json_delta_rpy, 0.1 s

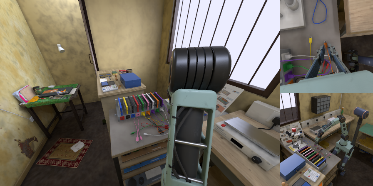R 401 -314 872, 5 -33 -94, -99 -15 0, 17. Base. Camera 6 106 1391, 83 -27 -48, -31 -95 0

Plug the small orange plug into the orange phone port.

{"arm": {"position": {"x": 0.5, "y": -1.2, "z": -6.6}, "rotation": {"roll": 1.4, "pitch": 0.2, "yaw": 0.0}}}
